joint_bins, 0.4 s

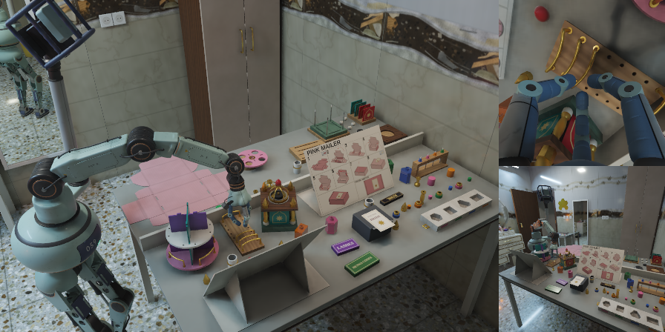R joints -23 62 51 -18 59 -101, 655 220 96, 16 -18 -97, -66 71 -24, 18, tips 0 -17 146, 14 9 147, -15 9 147. Torso joints 308. Base. Camera 1098 -1049 1271, -25 79 -56, 96 28 -4

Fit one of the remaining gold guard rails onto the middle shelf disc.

129 142 122 127 120 130 32 128 128 128 128 128 128 128 128 128 128 128 128 128
